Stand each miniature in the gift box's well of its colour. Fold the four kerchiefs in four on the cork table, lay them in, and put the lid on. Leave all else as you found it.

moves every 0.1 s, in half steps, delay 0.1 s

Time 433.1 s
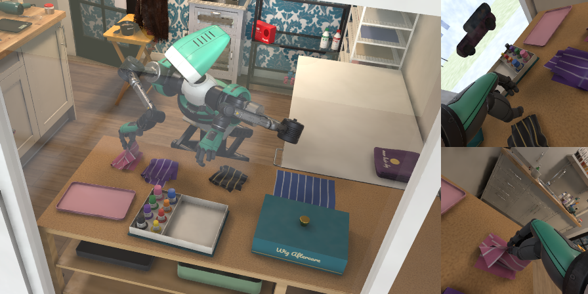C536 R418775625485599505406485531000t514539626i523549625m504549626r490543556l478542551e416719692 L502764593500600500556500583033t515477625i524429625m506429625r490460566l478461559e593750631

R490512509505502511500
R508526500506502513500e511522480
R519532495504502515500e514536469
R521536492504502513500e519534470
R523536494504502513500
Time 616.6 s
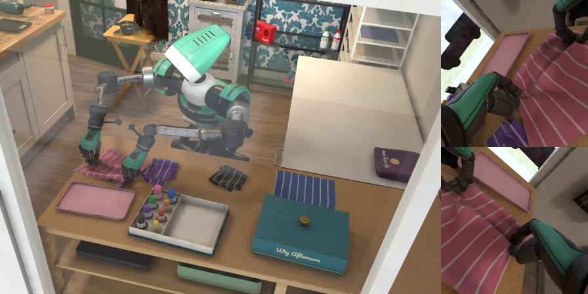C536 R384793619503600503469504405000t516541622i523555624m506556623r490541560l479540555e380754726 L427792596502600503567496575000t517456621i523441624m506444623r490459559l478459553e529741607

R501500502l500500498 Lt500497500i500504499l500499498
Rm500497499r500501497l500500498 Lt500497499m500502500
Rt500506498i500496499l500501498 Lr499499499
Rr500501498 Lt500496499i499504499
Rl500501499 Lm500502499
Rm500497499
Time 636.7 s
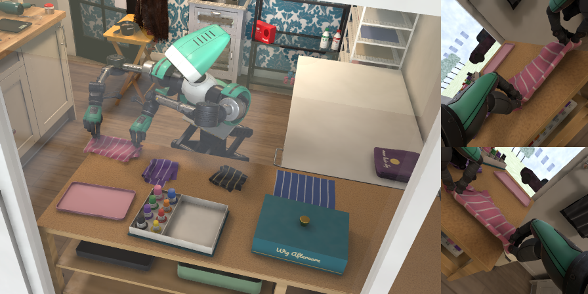C536 R378788659496599485501485401000t517543623i524554625m506553624r490543556l478542551e382754774 L425788648497599485550515585000t515462625i525451625m507450626r490457556l478458551e502727619

R508510512 L508510512e495492505
R507508509498500501500 L507508510498500501500e497496503
R506506507 L506506507e496504501
L505504505
R501502504
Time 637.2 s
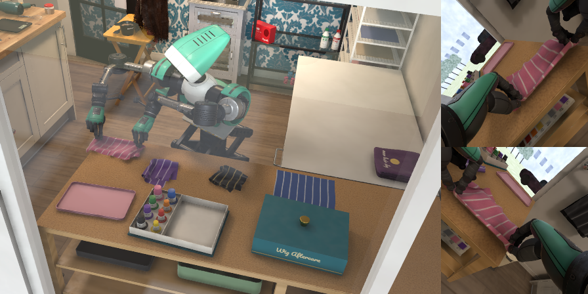C536 R380791662496598483501483401000t517543623i524554625m506553624r490543556l478542551e384754778 L427790650496599483550516585000t515462625i525451625m507450626r490457556l478458551e501727620

hold
hold
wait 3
R501498504 L501498504
R502498506 L502498508
R503498510 L505498511
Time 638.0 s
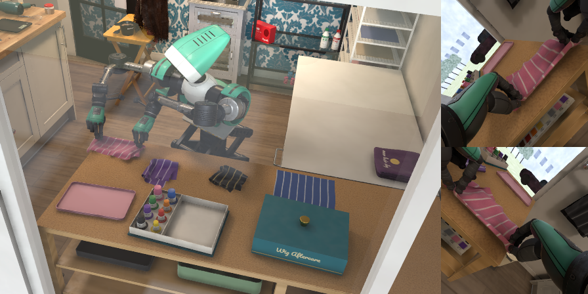C536 R380791662496598483501483401000t517543623i524554625m506553624r490543556l478542551e384754779 L427791651496599484550516585000t515462625i525451625m507450626r490457556l478458551e500727620

R503500512 L505500511
R504500515 L506500513
R504500515 L504500515
R504498515 L505500517
R506500513 L504500515
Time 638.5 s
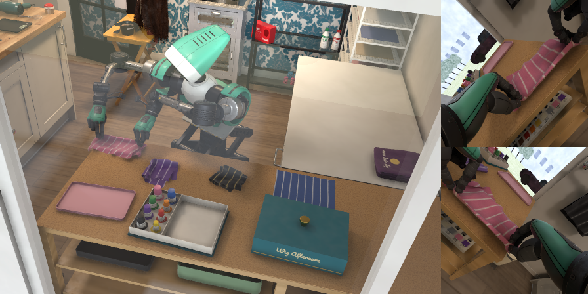C536 R381791665496598483501483401000t517543623i524554625m506553624r490543556l478542551e386753782 L428791654496599483550516585000t515462625i525451625m507450626r490457556l478458551e499727621

R503500510
R501500504
hold
hold
hold
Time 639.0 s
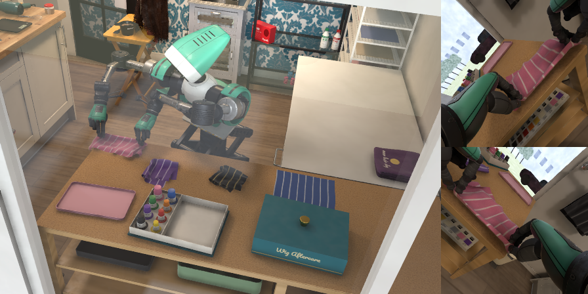C536 R381791667496598483501483401000t517543623i524554625m506553624r490543556l478542551e387752783 L429791656496599484550516585000t515462625i525451625m507450626r490457556l478458551e498727622

hold
R504498499 L506500498
R510498497 L510500497
R515500496 L515500496
R517500495 L518500497
R519500495 L520500497
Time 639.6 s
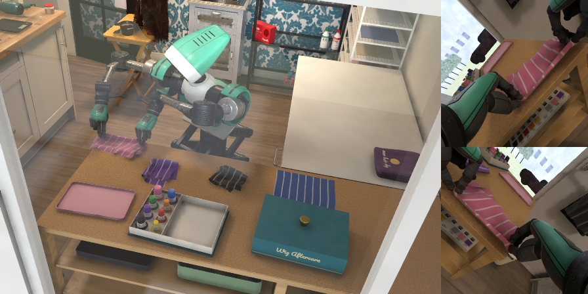C536 R383791667496598483501483401000t517543623i524554625m506553624r490543556l478542551e386753783 L430791655496599484550516585000t515462625i525451625m507450626r490457556l478458551e499727621

R517500495 L517500495
R513500496 L513500496
R510500497 L510500497
hold
hold
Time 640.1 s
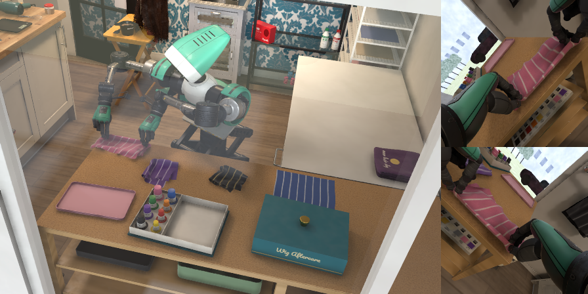C536 R386791665496598483501483401000t517543623i524554625m506553624r490543556l478542551e386753782 L434791654496599484550516585000t515462625i525451625m507450626r490457556l478458551e502727619

hold
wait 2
R501498498499504496500t500514494i497491497m499494497 L501500498502498506500t501484495i497506498m499506497l500500501
R502498493500506492500t499503498i498499499m500501499r500498504l500499501 L501500498503494510500t501495498i499497500m499497499r500500503
R502498491t499490501i499508500m500510501r501496505l501498506 L501500496504494507500t500508499i500486500m499486499r500502508l501502505
R502498491503502497500t499485501i500512500m500514501r500498508l501498507 L496498493505498503500t500514499i500481500m500483499r500502506l501502507
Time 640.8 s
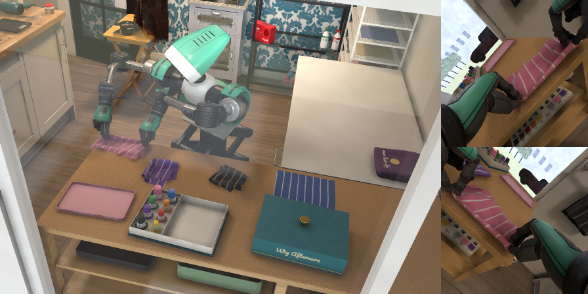C536 R387791665498599483498483401000t516542623i524555625m506553624r490543557l478542551e386753782 L434791654493599484548517586000t515462625i524450626m507449626r490457557l478458551e503728619

R502498493506500498500t499485501i501511500m500512501r500499506 L495498491506500498500t500516500i500483500m500484501r500501503l501502506
R500498494510500499500t499492501m500506501r500501503l500499503 L496498493507500496500t500509500i499490499m500492500r500500502l500501504
R500500492510500499500i500502500r500500502 L496498493509500495500t500503500m500498500r500500502l500500502e508498498
R500500492510500499500 L496500493509500495500i500500499r500500502
R500500494510500499500m500499500 L496500493509500495500r500500502
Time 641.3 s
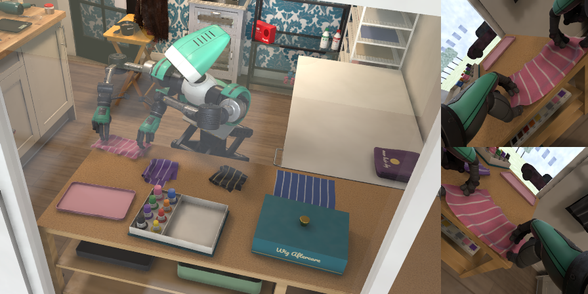C536 R387791663500599489498489401025t515527625i524567625m506567625r490540565l478539559e383754777 L433791652495599490547511587030t515476624i523431625m506430625r490459564l478461559e505728617

R501500496509500502500i500499500 L496500495509500495500
R501502498509500502500 L497498497507500496500
L500500500505500496500
hold
hold
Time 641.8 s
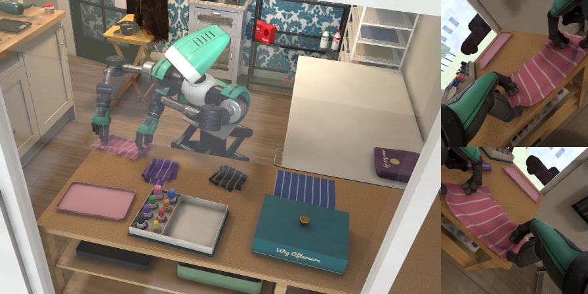C536 R387792662500600496497496400024t515527625i524566625m506566625r490540566l478539559e382755772 L432791651498600496548504588030t515476624i524431625m506431625r490459566l478461560e506729616

hold
R500500500502502499500 L502498499
R498500501 L504498499502498499500
R496498501504504499500 L506498498504498499500
R494498502504506499500 L506500498504496499500
R494498502504508501500 L506500500504496499500
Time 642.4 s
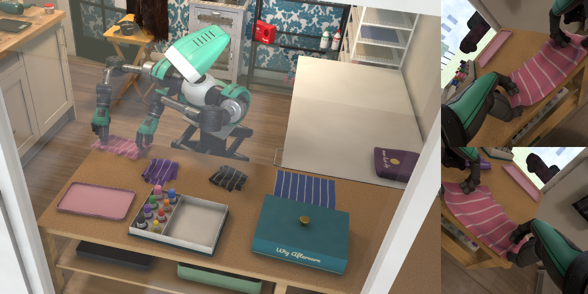C536 R387792662500600498496498400024t515527625i524566625m506566625r490540566l478539559e381755772 L433791651499600498547502588030t515476624i524431625m506431625r490459566l478461560e507730616

R495500504504508501500 L506500500503496497500
R497500503
R498500501502502499500 L502500499
R498500501502502499500 L502500499502500499500
hold
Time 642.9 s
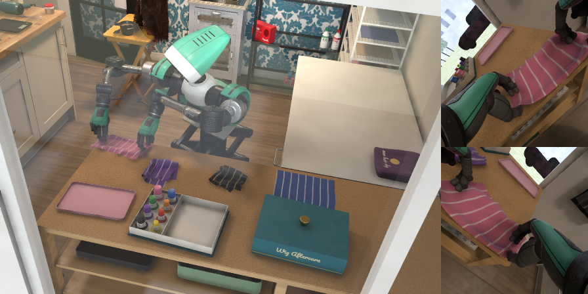C536 R385792663500600500491500400024t515527625i524566625m506566625r490540566l478539559e381755771 L434791651500600500545500589030t515476624i524431625m506431625r490459566l478461560e507730615

hold
hold
R500502500 L501500502
L501502502
hold
R501500502 L500502500
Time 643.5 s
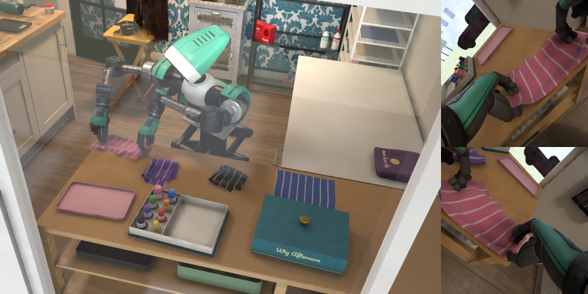C536 R385792663500600501490501400024t515527625i524566625m506566625r490540566l478539559e381755771 L434791651501600501545499589030t515476624i524431625m506431625r490459566l478461560e508730615

L500500500
hold
hold
hold
R502500499
L500500500
hold
R500500500
hold
hold
R500500500
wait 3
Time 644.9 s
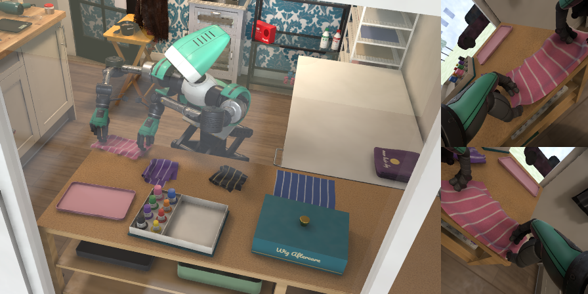C536 R385793663500600501490501400024t515527625i524566625m506566625r490540566l478539559e381755771 L434792651501600501545499589030t515476624i524431625m506431625r490459566l478461560e508730615

R501500502t500506500i500496500m500495500 L502500501t500495500i500504500m500504500
R501500504 L503500503
R502500506t500506500i500496500m500495500 L504500505t500495500i500504500m500504500
R502500506t500506500i500495500m500495500 L502500508t500496500i500504500m500504500
R502500506t500506500m500495500 L502500508t500496500i500504500m500504500
Rt500506500i500495500m500494500 L504500505t500496500i500504500m500505500
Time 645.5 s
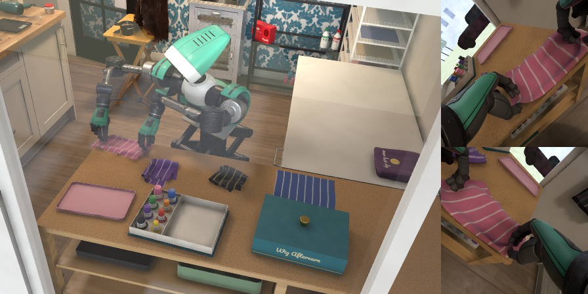C536 R385793664500600501490501400010t515534625i524560625m506559626r490540566l478539559e381755772 L435792652501600501545499589018t515470624i524437625m506436625r490459566l478461560e507731615

R499500504t500507499i500495500m500494500 L504500505t500496500i500504500m500505500
R499500504t500507499i500495500m500494500 L504502505t500496500i500504500m500505500
R501502504t500508499i500494500m500494499 L502502506t500496500i500504500m500505500
R502502506i500494500m500493499 L502500506t500496500i500504500m500505500
R502502506t500503499i500493499m500497499 L504498505t500495500i500504500m500505500
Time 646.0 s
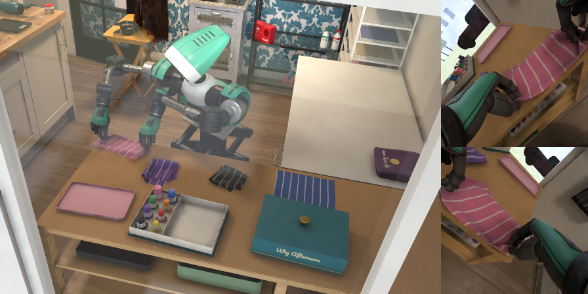C536 R385792665500600501490501400000t515539626i524554626m507554627r490540566l478539559e382755773 L435792653501600501545499589005t515464624i524443625m506444625r490459566l478461560e507731615

Rt500506498i499496499m499496498 L504500505t500495500i500505500m500505500
R501504504t501512496i498494498m499493496r500500499l501501499 Lt499495500i500505500m500505500
Rt501518494i497493497m499491495r500500497l501501497 Lt500494500i499506500m500506500
Rt502519494m499490495 Lt500495499i499506499
Ri498493497r500500497l501500497 Li499503499m499503498
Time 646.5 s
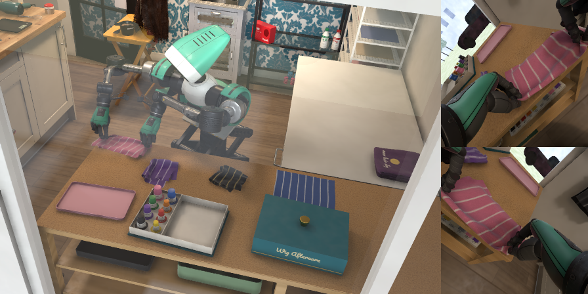C536 R386792666500600501490501400000t515538626i524550625m507553626r490540564l479540557e382755774 L436792654500600501545499589000t515462626i525447626m507449627r490459566l478461560e506731615

Rr500500497l500500498 L500502500t500488496i498506498m499506497r500500499l501500499
Rl500500498 Lt501483494i498507497m499508495r500500497l501500497
Rr500500497l500500498 Lt501481494i498509497m499510496
Rl500501498 Lm499509495r500500497l501500497
Rr500501497l500501498 Lr500500497l501500498
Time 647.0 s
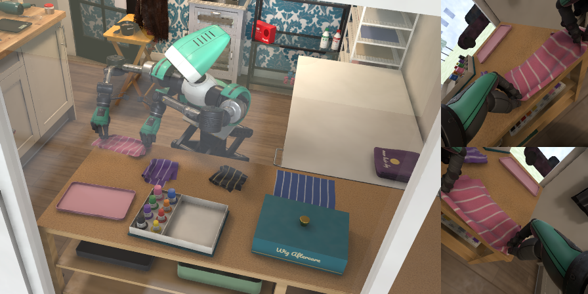C536 R386792666500600501490501400000t514538626i524549625m506553626r490540560l479540554e382755774 L436792654501600501545499589000t515461626i525449626m507449627r490459563l479461557e506731615

Rl500501498 Lm498510495l500500498
Lt501481494r500500497l500500498
Rt502523491i497492496m499488494r500501499l500501499 Lt501477492i496510496m498512494l500500498
R500502500500500500500t503526490i497491496m499487494 Lt502474490i496511496m499513493r500499497l500499498
R500500500r500501499 L500498500l500499498
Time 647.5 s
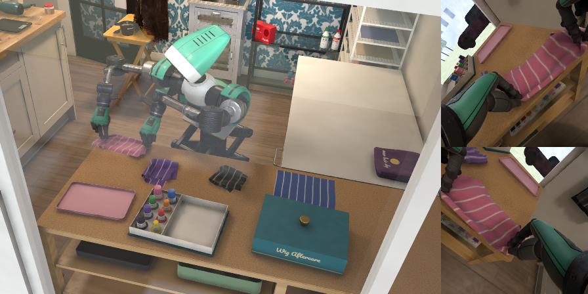C536 R386792666500600501490501400000t514538626i524549625m507553626r490541557l478541551e382755774 L436792654501600501545499589000t515460626i525449626m508449627r490460559l479461554e506730615

R500496500500498500500m498487493r499501499 L500496500r500499498
R501490502 L499490498498498501500r500499498l500499499
R500484500498498501500t503527490i497491496m498487493r500501499 L499484498l500499499
R500480500498498501500 L499480498r500499499
R499480498 L499480498r500499499
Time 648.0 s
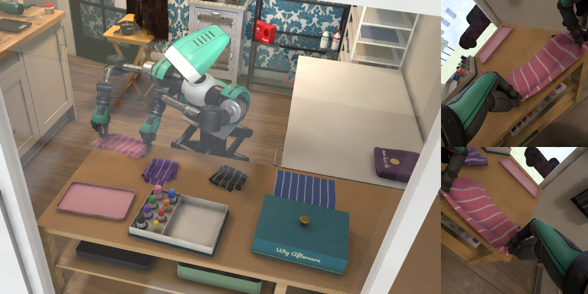C536 R386790666500600500492500400000t514538626i523549625m505552626r490542556l478542551e382754774 L436790654500600500544500590000t512460626i524452625m501450626r490458556l478459551e506730616

R499476496500498500500e497490490 L500478494
R498472492 L499472490
R499464488 L499464488
R498460486 L498460486500498500500
R496456485500498500500 L497454482e516478504
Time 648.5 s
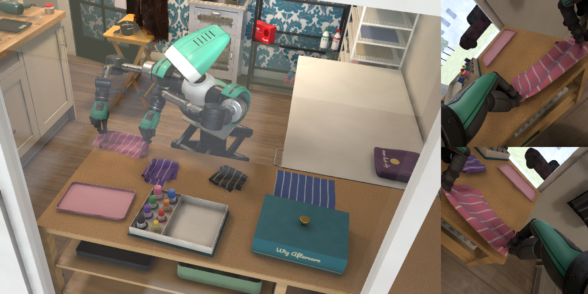C536 R385783664500600500493500400000t514538626i523549625m504552626r490543556l478542551e381753772 L435783652500600500544500590000t512460626i524452625m501450626r490457556l478459551e509728616

R496452485 L496452485
R496450487 L496450487
R497450488 L499450488
R497450490 L499448488
R497446490 L499446490
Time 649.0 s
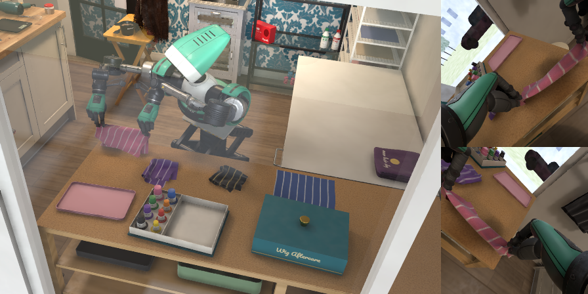C536 R384771660500600500494500400000t514538626i523549625m504552626r490543556l478542551e379751765 L435771648500600500543500590000t512460626i524452625m501450626r490457556l478459551e512723616

R498446492 L498446492
R498450492 L498452494e507476510
R500458494e497484482 L498458494e512468513
R499464496 L499464496e514468513
R499472498 L499472498e511474511
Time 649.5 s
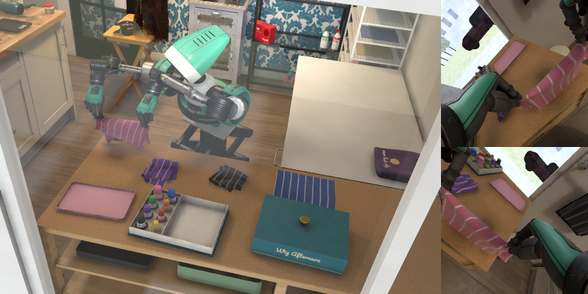C536 R384759658500600500494500400000t514538626i523549625m504552626r490543556l478542551e378748759 L434759646501600500543500590000t512460626i524452625m501450626r490457556l478459551e514718618

R500486500 L500486500
R500496500
hold
hold
hold
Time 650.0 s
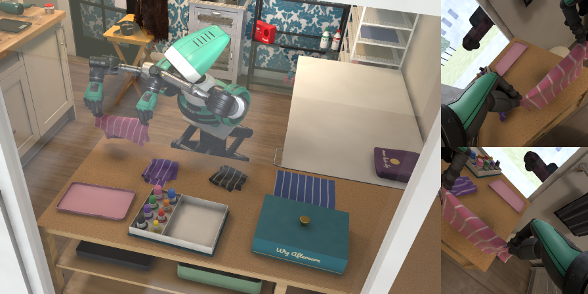C536 R384757658500600500494500400000t514538626i523549625m504552626r490543556l478542551e378747758 L434756646501600500543500590000t512460626i524452625m501450626r490457556l478459551e515714620

hold
hold
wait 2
L502498499
hold
hold
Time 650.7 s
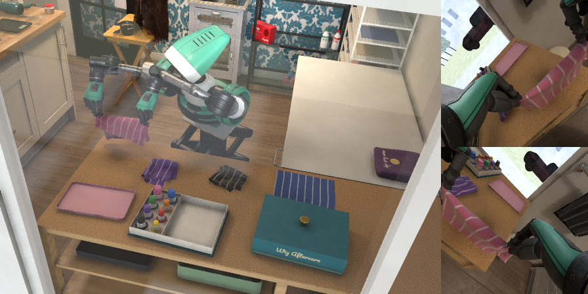C536 R384757658500600500494500400000t514538626i523549625m504552626r490543556l478542551e378747758 L434756646501600500543500590000t512460626i524452625m501450626r490457556l478459551e515714620

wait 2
B495497500
B483491500
B469485500
B461481500
B462481500
